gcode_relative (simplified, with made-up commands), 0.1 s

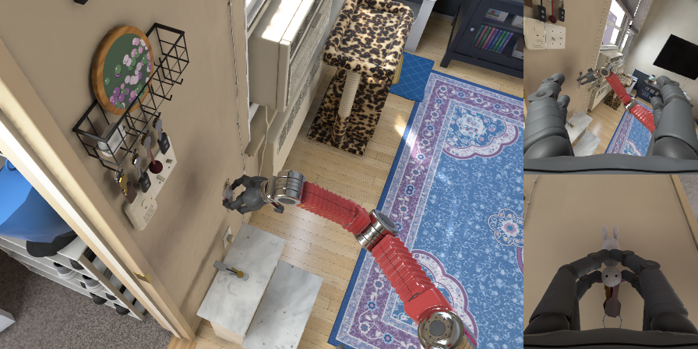R 669 -434 987, 68 0 -73, 0 100 0, 0, tips 18 -8 146, 18 5 146, -18 23 147, -18 -22 146. L 349 -48 1290, 39 -92 -7, -87 -39 29, 126, tips 18 74 147, 18 -74 147, -18 -74 147, -18 74 147. Camera 375 86 2138, 19 -47 -86, -92 -38 1

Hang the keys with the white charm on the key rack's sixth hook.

T1 G91 G1 X5.3 Y2.2 Z8.1 A0.0 B0.0 C0.0 S0.4
